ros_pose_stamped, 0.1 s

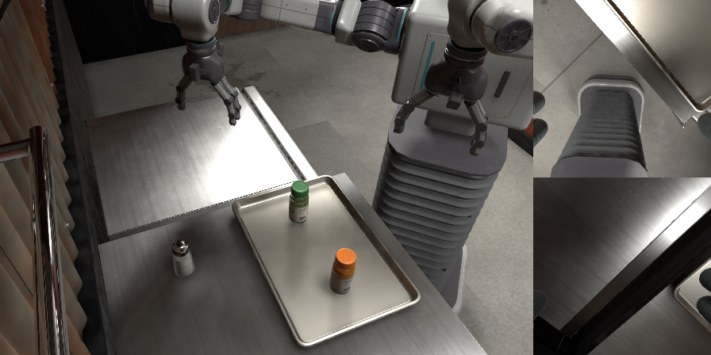R 463 -536 1109, 0 0 -100, -4 100 0, 115, tips 0 -67 146, 12 66 147, -12 66 147. L 489 -51 1205, 0 -1 -100, 0 -100 1, 115, tips 0 67 146, 12 -65 147, -12 -65 147. Camera 1189 -88 1700, -67 -28 -69, -39 92 0
right_pose: {position: {x: 0.4628, y: -0.5363, z: 1.1091}, orientation: {x: 0.020, y: -1.000, z: 0.002, w: 0.000}}
right_gripper: {position: 0.1151}
right_thumb: {thumb_x: 0.0000, thumb_y: -0.0667, thumb_z: 0.1460}
right_index: {index_x: 0.0115, index_y: 0.0655, index_z: 0.1472}
right_middle: {middle_x: -0.0115, middle_y: 0.0655, middle_z: 0.1472}
left_pose: {position: {x: 0.4893, y: -0.0509, z: 1.2048}, orientation: {x: 1.000, y: 0.001, z: 0.001, w: 0.003}}
left_gripper: {position: 0.1149}
left_thumb: {thumb_x: 0.0000, thumb_y: 0.0667, thumb_z: 0.1459}
left_index: {index_x: 0.0115, index_y: -0.0653, index_z: 0.1470}
left_middle: {middle_x: -0.0115, middle_y: -0.0653, middle_z: 0.1470}

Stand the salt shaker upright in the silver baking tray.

right_pose: {position: {x: 0.4815, y: -0.5312, z: 1.1041}, orientation: {x: 0.084, y: -0.996, z: 0.009, w: -0.003}}
right_gripper: {position: 0.0999}
right_thumb: {thumb_x: 0.0000, thumb_y: -0.0585, thumb_z: 0.1455}
right_index: {index_x: 0.0115, index_y: 0.0553, index_z: 0.1467}
right_middle: {middle_x: -0.0115, middle_y: 0.0553, middle_z: 0.1467}
left_pose: {position: {x: 0.4969, y: -0.0477, z: 1.1972}, orientation: {x: 1.000, y: 0.001, z: 0.000, w: 0.013}}
left_gripper: {position: 0.0987}
left_thumb: {thumb_x: 0.0000, thumb_y: 0.0584, thumb_z: 0.1458}
left_index: {index_x: 0.0115, index_y: -0.0545, index_z: 0.1470}
left_middle: {middle_x: -0.0115, middle_y: -0.0545, middle_z: 0.1470}
